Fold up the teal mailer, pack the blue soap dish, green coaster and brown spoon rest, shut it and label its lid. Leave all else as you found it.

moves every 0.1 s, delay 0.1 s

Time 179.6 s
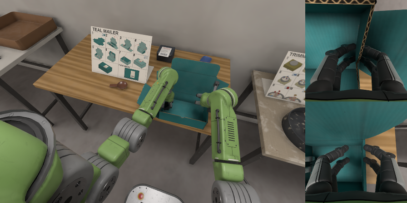C553 R563656372507587548596507474035t518474647i518526646m482531646r482474647e552612269 L514677380501600506404499528002t518511647i518493645m482494645r482513647e478620308

R474558492478499510500m500493502 L496468498t500509500i500490500m500488501r500508499
R485564489m500492505 L498461498t500512500i500484502m500484502r500512499
R501501503501500500500t500498500i500502501m500496510r500499500 L501513503t500509500i500487502r500511498 B500500500
Rm500499511 Lt500504500m500492501r500506500
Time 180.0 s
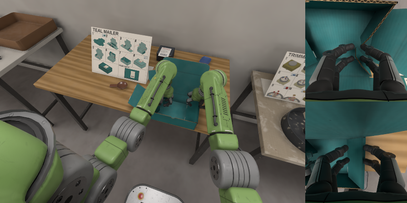C553 R557659373502596528596505474036t518474647i518526646m482525639r482474647e552607280 L514664380502600508404500527023t518521647i518483645m482483646r482522647e478617309

R500504505m500502508 Li500497501r500501500
Rm500503505r500499500 Lr500497500
Rm500507505
R499508498m500508504 Lt500499500i500499500r500497500
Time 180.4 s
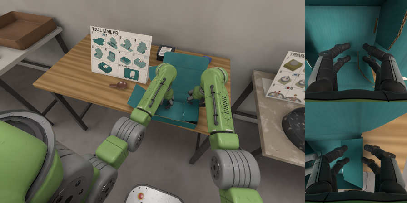C553 R557657373503595530596505474039t518472647i518527647m482521648r482473647e552606278 L514672380502600506404500528030t518524647i518478647m482478646r482525647e478619307

R500508498m500509503
R500508498m500510502
R500507498m500510501
R499506499m500509501 Lr500499500
